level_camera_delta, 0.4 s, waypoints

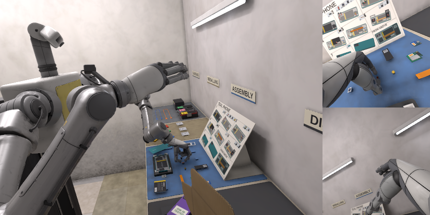R -4 76 555, 36 24 90, 88 -41 -24, 104, tips 9 -10 133, 25 112 135, 7 113 135, -11 113 131. L 46 609 948, 2 99 -14, -98 -1 -21, 6, tips 17 -34 123, 18 -66 124, 7 -47 80, -11 -43 71. Base. Camera 628, -4 28 96, 99 13 0

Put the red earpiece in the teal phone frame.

R500500500 L500506499500500501499t500498500i500500500m500500500r500500500 B500500500
